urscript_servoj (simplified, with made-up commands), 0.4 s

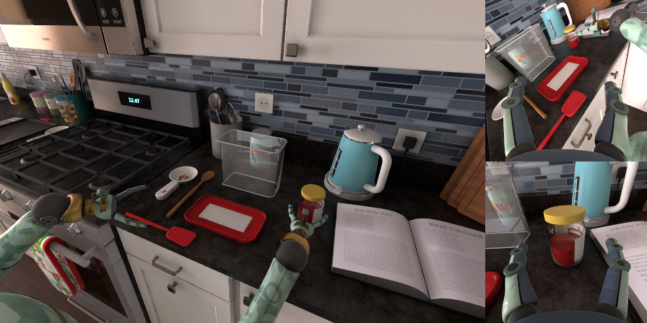R joints 36 -2 11 92 13 -38 72, 602 -211 1002, 100 0 -7, 0 -100 1, 83, tips 0 -50 96, 0 49 97. L joints 14 56 7 144 -110 52 -106, 362 138 1084, 71 -66 -25, -69 -59 -42, 83, tips 0 50 96, 0 -49 97. Torso joints 358. Camera 64 -265 1465, 78 37 -51, 43 -90 0
right: servoj([0.6340, -0.0298, 0.1914, 1.5995, 0.2282, -0.6669, 1.2482])
right: rq_move(0)
right: set_thumb([0.000, -0.050, 0.096])
right: set_index([0.000, 0.049, 0.097])
left: servoj([0.2474, 0.9758, 0.1255, 2.5214, -1.9122, 0.9105, -1.8515])
left: rq_move(0)
left: set_thumb([0.000, 0.050, 0.096])
left: set_index([0.000, -0.049, 0.097])
set_torso([0.358])

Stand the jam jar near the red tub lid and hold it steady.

right: servoj([0.6478, -0.0259, 0.1877, 1.5468, 0.2397, -0.6217, 1.2387])
left: servoj([0.2431, 0.9707, 0.1229, 2.5201, -1.9157, 0.9097, -1.8569])
set_torso([0.359])
